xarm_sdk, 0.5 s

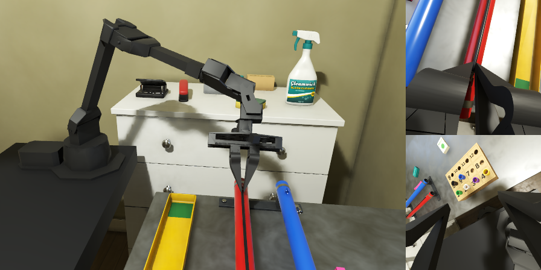R 227 -489 273, 51 17 -84, -33 -87 -37, 66. L 487 173 75, -5 -60 -80, -100 6 2, 4. Camera 403 -340 397, 0 92 -39, 100 1 3
right.set_servo_cartesian([227.3, -488.9, 272.9, -156.2, -23.1, -30.3])
right.set_gripper_position(850)
left.set_servo_cartesian([486.7, 173.3, 74.8, 178.7, -37.3, -92.4])
left.set_gripper_position(49)

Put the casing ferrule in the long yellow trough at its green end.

right.set_servo_cartesian([227.2, -489.3, 272.7, -156.2, -23.0, -30.3])
left.set_servo_cartesian([466.1, 140.7, 77.5, 178.5, -38.7, -95.4])
left.set_gripper_position(0)
